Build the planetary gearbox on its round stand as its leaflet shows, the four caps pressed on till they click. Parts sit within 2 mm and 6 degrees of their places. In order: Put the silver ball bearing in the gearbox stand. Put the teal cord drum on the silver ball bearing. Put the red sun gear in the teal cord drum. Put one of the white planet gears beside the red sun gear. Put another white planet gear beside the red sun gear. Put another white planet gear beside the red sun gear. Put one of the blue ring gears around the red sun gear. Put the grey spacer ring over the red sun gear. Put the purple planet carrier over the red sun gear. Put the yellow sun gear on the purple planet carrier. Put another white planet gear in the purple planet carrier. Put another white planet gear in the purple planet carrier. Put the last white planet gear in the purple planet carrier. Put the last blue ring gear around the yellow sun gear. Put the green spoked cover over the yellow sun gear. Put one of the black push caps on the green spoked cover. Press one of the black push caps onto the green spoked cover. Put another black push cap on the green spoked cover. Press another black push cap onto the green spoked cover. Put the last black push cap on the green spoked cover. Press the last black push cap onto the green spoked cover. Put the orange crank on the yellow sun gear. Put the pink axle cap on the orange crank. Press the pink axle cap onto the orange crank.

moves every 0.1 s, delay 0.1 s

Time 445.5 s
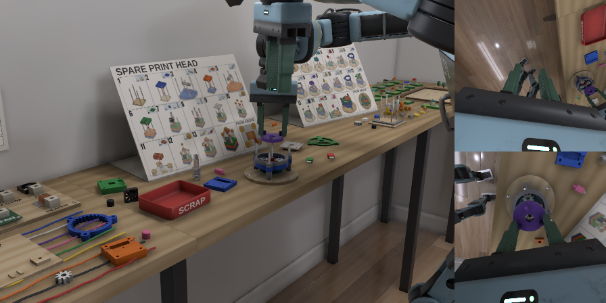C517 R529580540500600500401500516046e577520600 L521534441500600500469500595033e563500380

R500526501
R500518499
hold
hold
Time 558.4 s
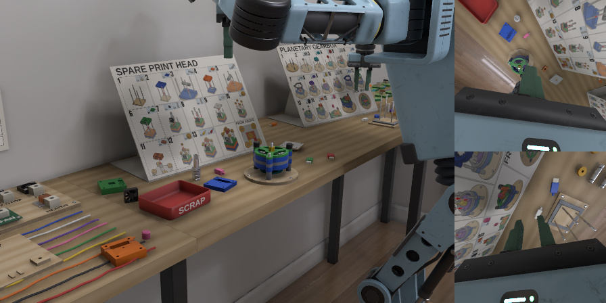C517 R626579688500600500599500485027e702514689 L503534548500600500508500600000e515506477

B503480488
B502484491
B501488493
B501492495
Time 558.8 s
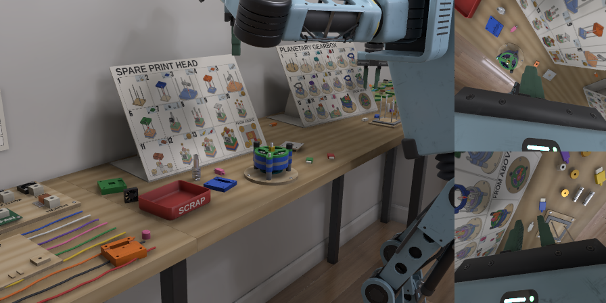C517 R636579696500600500598500482027e711514694 L508534561500600500512500599000e518506490

hold
hold
hold
hold
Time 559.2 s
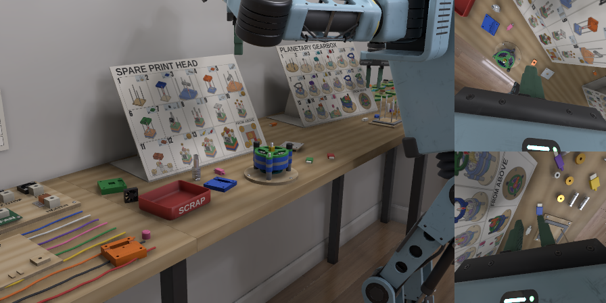C517 R638579698500600500598500481027e714514695 L509534564500600500513500599000e518506492

hold
hold
hold
hold
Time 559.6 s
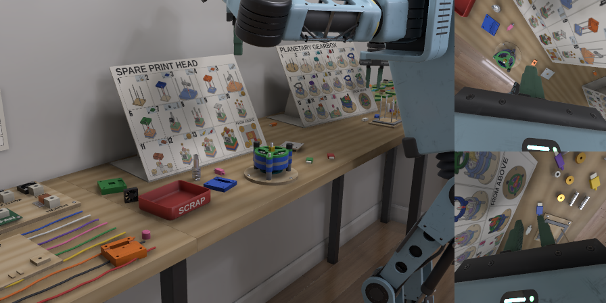C517 R638579698500600500598500481027e714514695 L509534564500600500513500599000e518506492

R509499512
R519499527
R528499539
R532498546
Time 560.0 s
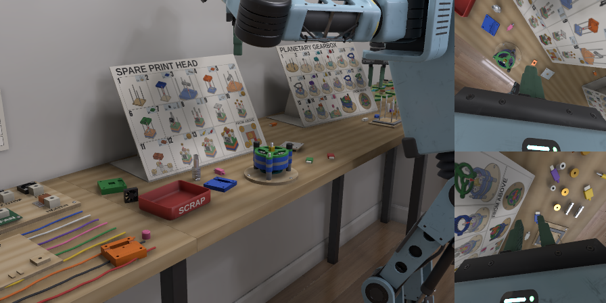C517 R643578705500600500598500481027e717513694 L509534563500600500513500599000e518506492

R535498549
R535498549
R536498550
R536498550
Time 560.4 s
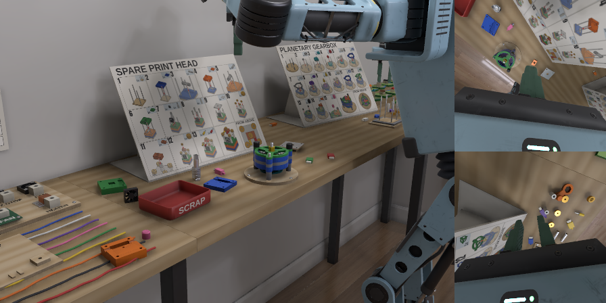C517 R658577726500600500598500481027e724511689 L509534563500600500513500599000e518506492

R536499550
R535501550
R534507549
R533514548
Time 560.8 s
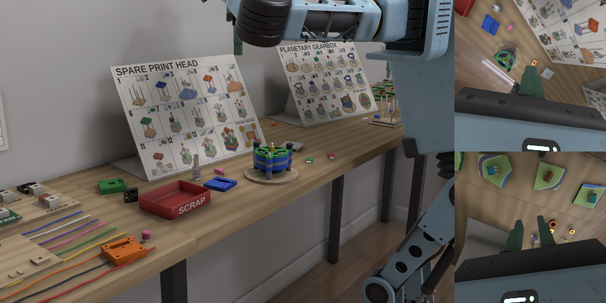C517 R674577747500600499598500481027e724511690 L509534563500600500513500599000e518506492

R530523544e478507512
R526531537e474509513
R518530527
R511526517
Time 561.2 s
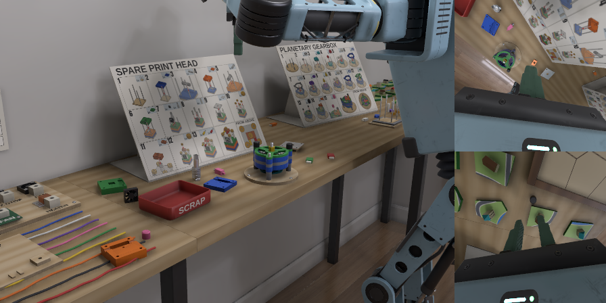C517 R687588765499600499598500481027e715514695 L509534564500600500513500599000e518506492

R504515508
R501505502
R500500500501500499500
hold
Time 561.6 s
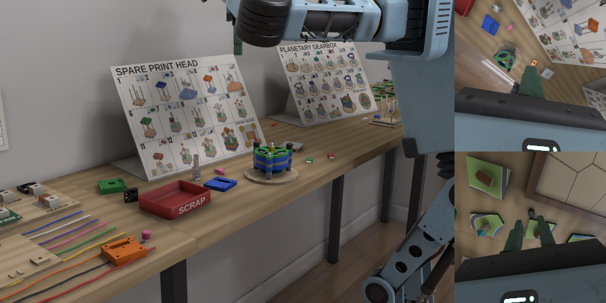C517 R689593768500600500598500481027e709518697 L509534564500600500513500599000e518506492

hold
R501511500
R501522500
R501525500
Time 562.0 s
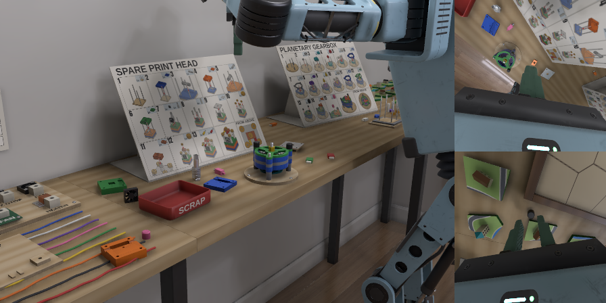C517 R689596768500600500598500481027e709518697 L509534563500600500513500599000e518506492

R500522500
R501517500
R500512500
R500506500
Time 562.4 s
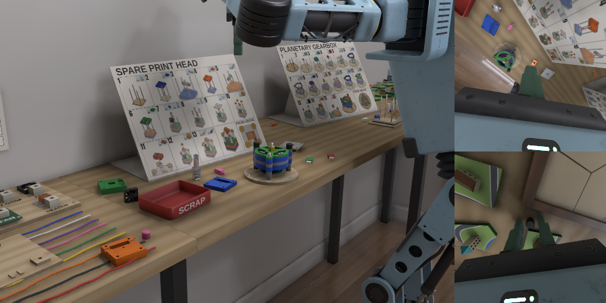C517 R689605768500600500598500481027e706523697 L509534564500600500513500599000e518506492

hold
R500503500500500500473
hold
hold
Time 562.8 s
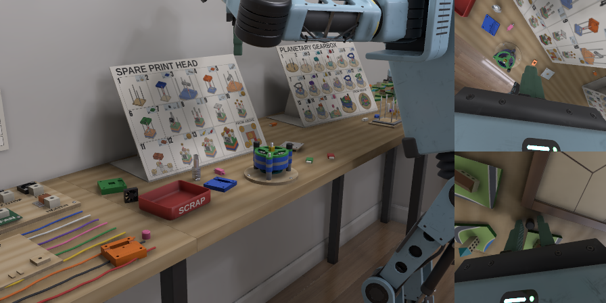C517 R690605768501600500598499481019e705523698 L509534563500600500513500599000e518506492

hold
hold
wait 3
R499489500
R499475500
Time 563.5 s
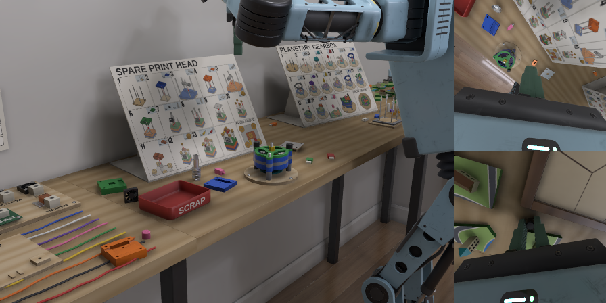C517 R690605768501600500598499481015e705523698 L509534563500600500513500599000e518506492

R499461498500499501500
R495455494
R487452486500499500500
R478456476500498500500
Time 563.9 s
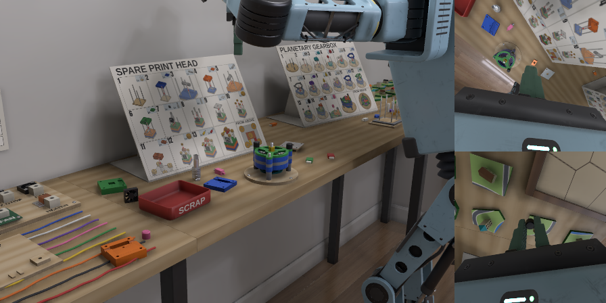C517 R688588766500600501598500482015e712517696 L509534563500600500513500599000e518506492

R469469465499498500500
R462484457499497500500
R457495453
R456500452499498500500
